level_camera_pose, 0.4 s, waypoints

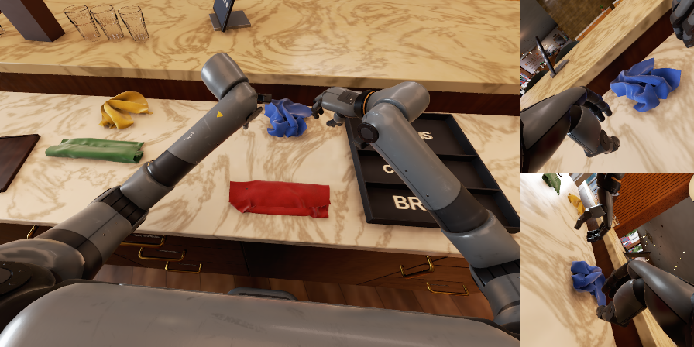R 187 410 474, 1 90 44, -74 -29 61, 24, tips 17 26 124, 25 67 125, 6 67 124, -14 68 121. L -39 429 494, 0 100 1, -17 1 -99, 40, tips 17 -19 123, 26 -75 125, 6 -75 125, -15 -75 121. Base. Head 5 56. Camera 511, 0 83 56, 100 0 0
R547603368501590544426471561024t500500500i500500500m500500500r500500500 L490607373500600501483501401040t500500500i500500500m500500500r500500500 B500500500 E500500

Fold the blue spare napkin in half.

R541608368486578561406470518024 L490607374
